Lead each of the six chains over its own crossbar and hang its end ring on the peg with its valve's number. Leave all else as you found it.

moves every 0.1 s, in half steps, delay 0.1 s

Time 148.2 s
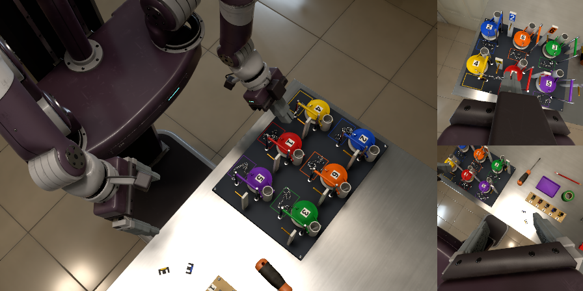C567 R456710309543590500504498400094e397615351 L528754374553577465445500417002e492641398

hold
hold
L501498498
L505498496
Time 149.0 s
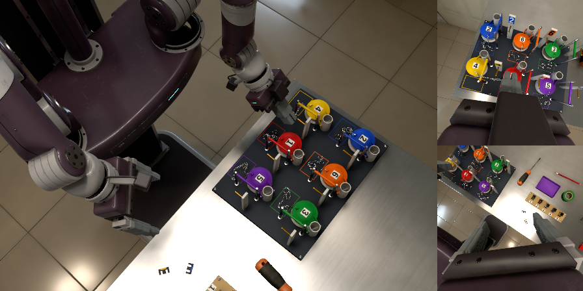C567 R456710309543590500504498400094e397615351 L529753373553577465445500417002e492640398

L503498499
hold
L500498500
hold
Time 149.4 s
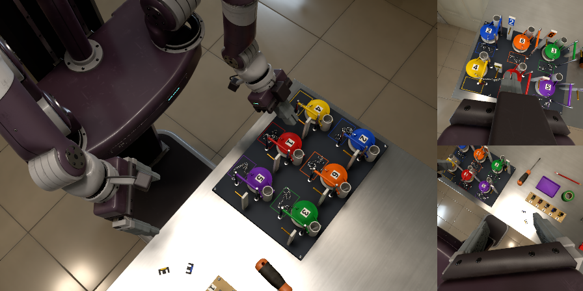C567 R456710309543590500504498400094e397615351 L530753373553577465445500417002e492640398

hold
hold
hold
hold
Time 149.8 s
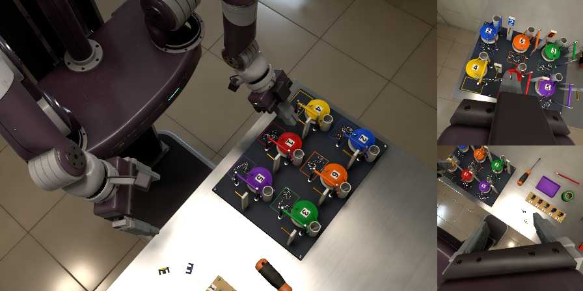C567 R456710309543590500504498400094e397615351 L530753372553577465445500417002e492640398

hold
hold
L502496504
L505492508501498498500
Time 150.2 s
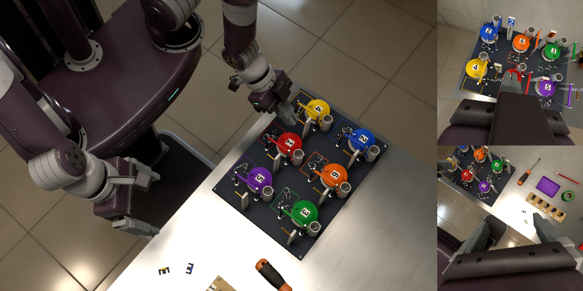C567 R456710309543590500504498400094e397615351 L530753372553577465445500417002e492640398

L507488514501494498500
L510484518500492500500
L509486515500492500500
L507492512
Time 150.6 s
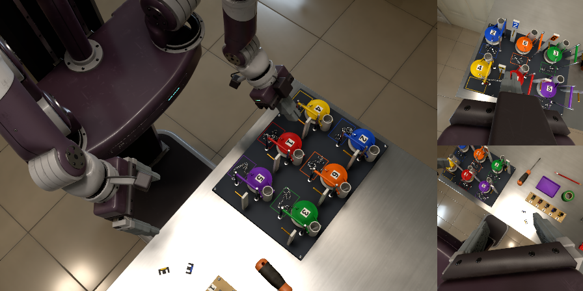C567 R456710309543590500504498400094e397615351 L532751375554577466447500415002e491638400

L504496505
hold
hold
L500498500
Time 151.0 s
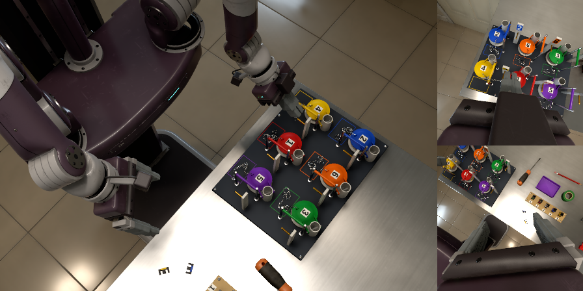C567 R456710309543590500504498400094e397615351 L533750376555577468449500414002e491637401

hold
hold
hold
hold
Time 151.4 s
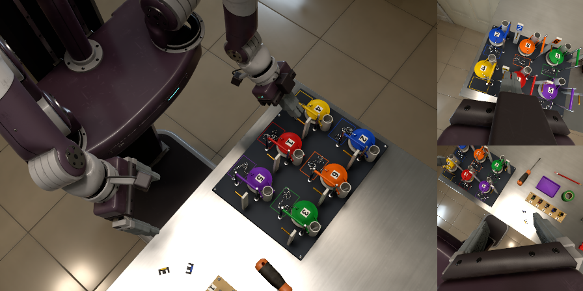C567 R456710309543590500504498400094e397615351 L533750376555577468449500414002e491637401

hold
L502498504500498500500
L506498506500496500500
L508498505
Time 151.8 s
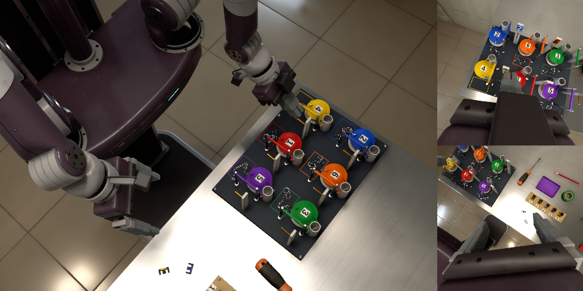C567 R456710309543590500504498400094e397615351 L533750377555577468449500414002e491637401

L512498503500498500500
L512500496
L508502488
L505504484500502500500
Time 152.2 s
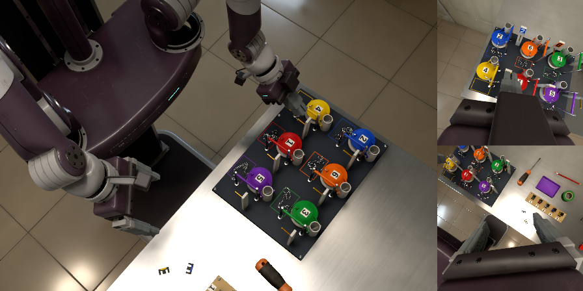C567 R456710309543590500504498400094e397615351 L535750377556577469451500413002e492638401

L505504484498504499500
L504508486500506500500
L503508488500504500500
L502506489
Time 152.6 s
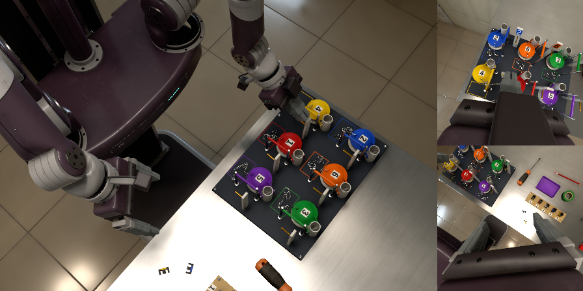C567 R456710309543590500504498400094e397615351 L537751374555577468449500414002e493639399

L500504493500502500500
hold
L500500500
hold
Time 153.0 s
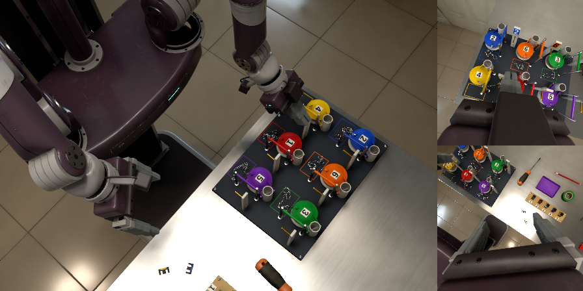C567 R456710309543590500504498400094e397615351 L537752372554577467448500415002e494640398

hold
hold
hold
hold
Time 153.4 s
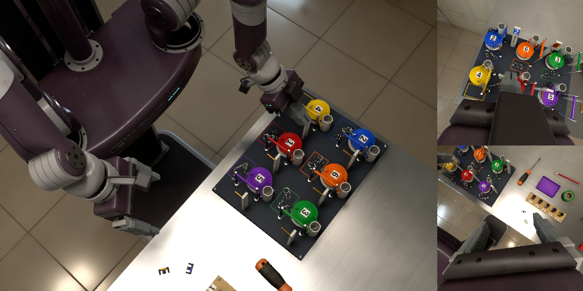C567 R456710309543590500504498400094e397615351 L537753372554577467448500415002e494640398

hold
hold
hold
hold
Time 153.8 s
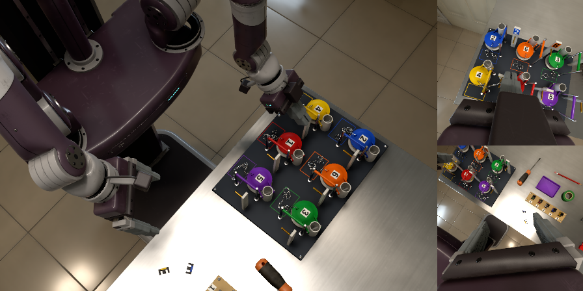C567 R456710309543590500504498400094e397615351 L537753372554577467448500415002e494640398

hold
hold
hold
hold
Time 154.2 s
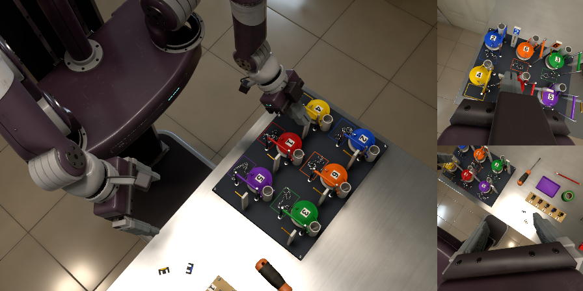C567 R456710309543590500504498400094e397615351 L537753372554577467448500415002e494640398

hold
hold
hold
hold
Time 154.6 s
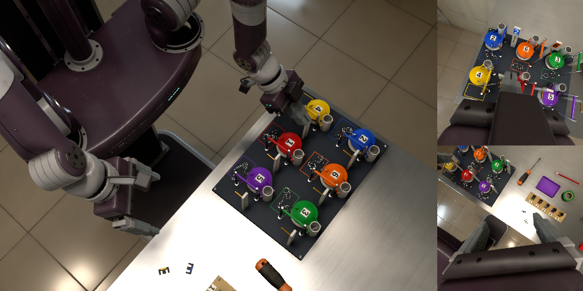C567 R456710309543590500504498400094e397615351 L537753372554577467448500415002e494640398

hold
hold
hold
hold
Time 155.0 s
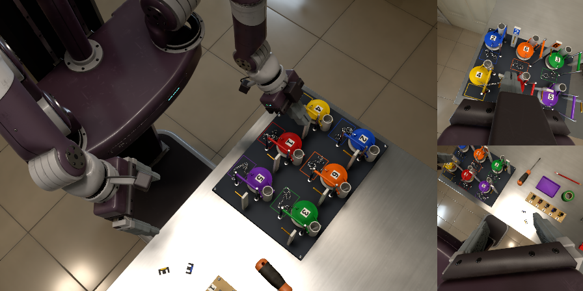C567 R456710309543590500504498400094e397615351 L537753372554577467448500415002e494640398

hold
hold
hold
hold
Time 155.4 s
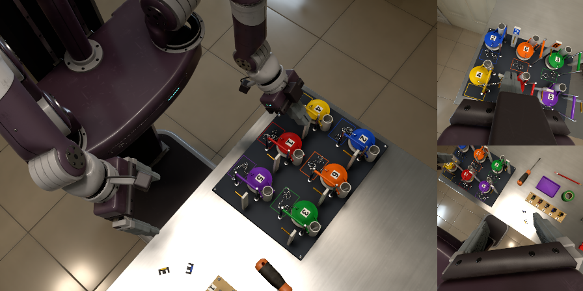C567 R456710309543590500504498400094e397615351 L537753372554577467448500415002e494640398

hold
hold
hold
hold
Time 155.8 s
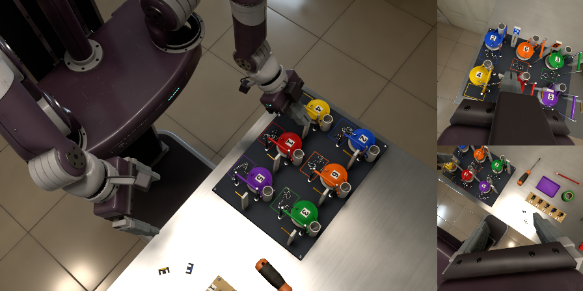C567 R456710309543590500504498400094e397615351 L537753372554577467448500415002e494640398

hold
hold
hold
hold
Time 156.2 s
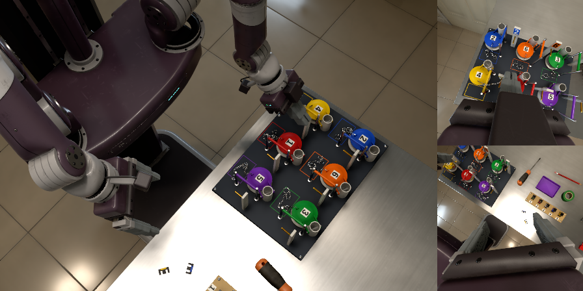C567 R456710309543590500504498400094e397615351 L537753372554577467448500415002e494640398

hold
hold
hold
hold
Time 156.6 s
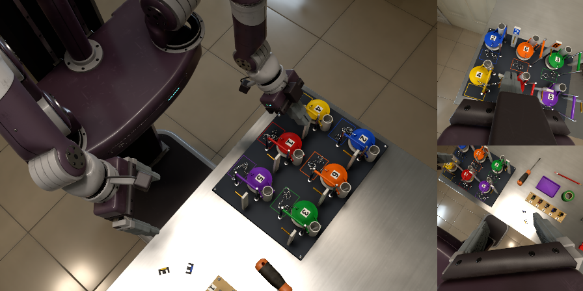C567 R456710309543590500504498400094e397615351 L537753372554577467448500415002e494640398

hold
hold
hold
hold
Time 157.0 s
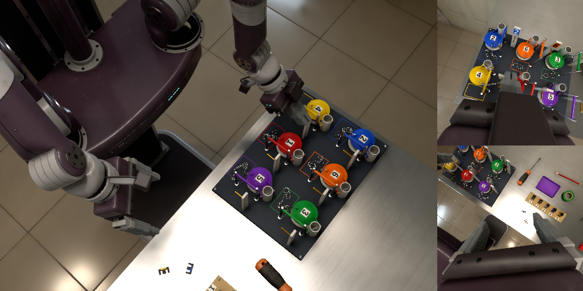C567 R456710309543590500504498400094e397615351 L537753372554577467448500415002e494640398

hold
hold
hold
hold
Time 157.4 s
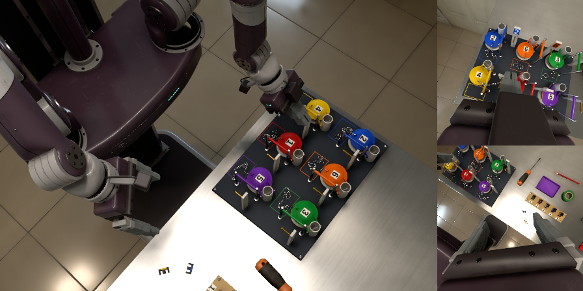C567 R456710309543590500504498400094e397615351 L537753372554577467448500415002e494640398

hold
hold
hold
hold
